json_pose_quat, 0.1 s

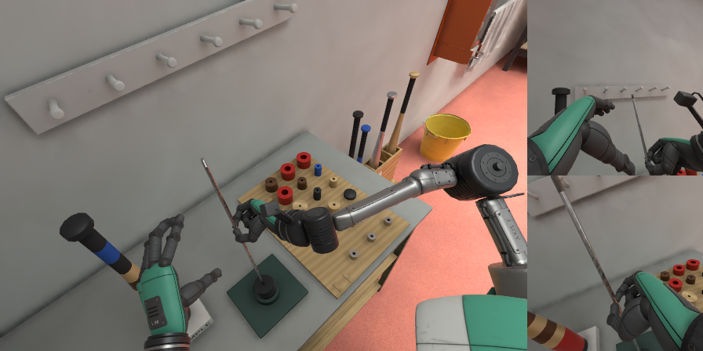R 598 72 291, 37 71 -60, 87 -48 -3, 0, tips 19 39 106, 19 56 108, 6 45 63, -10 43 56, -22 42 51. L 542 161 412, 55 -71 -44, -66 -5 -75, 96, tips 15 12 123, 21 -106 124, 4 -106 125, -13 -107 122, -28 -104 102. Base. Camera 265 175 839, 57 -35 -75, -63 -77 -11
{"right": {"position": [0.598, 0.072, 0.291], "rotation": [0.241, -0.773, -0.447, -0.380], "gripper": 0.000, "thumb": [0.019, 0.039, 0.106], "index": [0.019, 0.056, 0.108], "middle": [0.006, 0.045, 0.063], "ring": [-0.010, 0.043, 0.056], "little": [-0.022, 0.042, 0.051]}, "left": {"position": [0.542, 0.161, 0.412], "rotation": [0.017, -0.493, 0.690, -0.530], "gripper": 0.096, "thumb": [0.015, 0.012, 0.123], "index": [0.021, -0.106, 0.124], "middle": [0.004, -0.106, 0.125], "ring": [-0.013, -0.107, 0.122], "little": [-0.028, -0.104, 0.102]}, "base": [0.000, 0.000, 0.000]}

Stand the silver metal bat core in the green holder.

{"right": {"position": [0.566, 0.071, 0.292], "rotation": [0.224, -0.755, -0.456, -0.414], "thumb": [0.020, 0.046, 0.102], "index": [0.020, 0.048, 0.102], "middle": [0.006, 0.045, 0.062], "ring": [-0.010, 0.043, 0.055], "little": [-0.021, 0.042, 0.051]}, "left": {"position": [0.541, 0.161, 0.412]}}
